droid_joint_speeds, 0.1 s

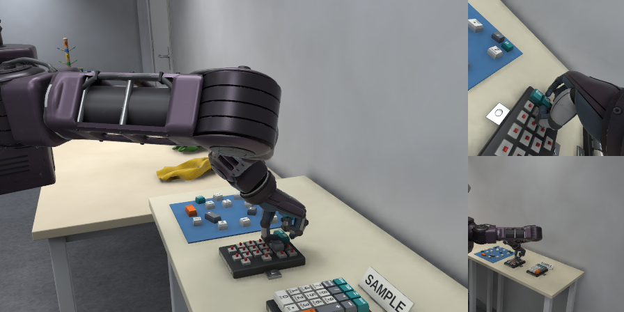R joints 96 57 -124 123 35 -65 100, 467 -219 21, 0 0 -100, 97 -24 0, 13, tips 14 21 90, 15 56 92, 5 37 54, -8 36 48, -19 35 43. Torso joints 670. Base. Camera -20 -859 428, 50 82 -29, 85 -53 -4

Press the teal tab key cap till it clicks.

[0.12, 0.03, 0.02, 0.05, 0.22, -0.03, -0.12, 0.85, 0.000, 0.010, 0.003, 0.000, 0.000, 0.000, 0.000, -0.001, 0.029, 0.005, -0.005, 0.022, 0.004, -0.010, 0.024, 0.000, 0.000, 0.000, 0.00]
